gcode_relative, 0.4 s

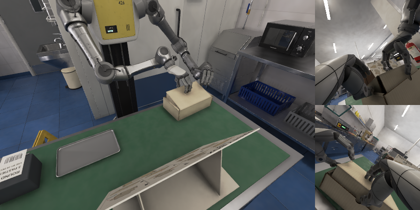R 545 222 970, 28 11 -95, 94 19 29, 51, tips 13 16 135, 25 83 136, 6 84 135, -12 83 131. L 565 339 973, 54 -67 -51, -52 21 -83, 34, tips 15 -27 134, 25 -78 135, 6 -78 135, -11 -78 132. Base. Camera 1109 -247 1420, -70 36 -62, 47 88 -2

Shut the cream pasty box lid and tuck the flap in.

T1 G91 G1 X-0.5 Y0.1 Z0.0 A0.0 B0.0 C0.0 S35.0
T1 M100 (thumb) 0.1 2.6 -0.9
T1 M100 (index) 0.0 0.2 -1.0
T2 G91 G1 X-1.9 Y12.4 Z5.4 A0.0 B0.0 C0.0 S46.3
T2 M100 (thumb) -0.1 3.1 0.1
